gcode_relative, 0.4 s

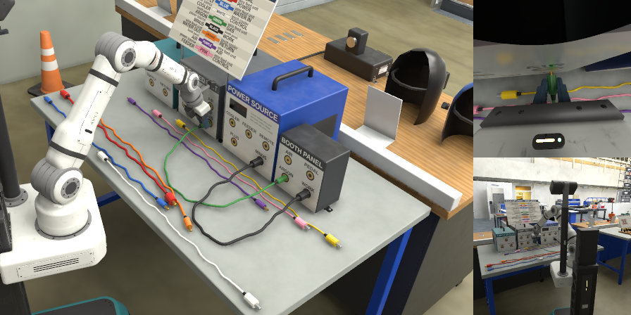R 614 329 68, 37 13 -92, 33 -94 0, 17. Base. Camera 35 -1289 1162, 33 74 -59, 93 -36 7

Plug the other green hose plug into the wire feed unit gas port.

G91 G1 X11.2 Y4.0 Z0.4 A-0.1 B0.2 C0.0 S0.1
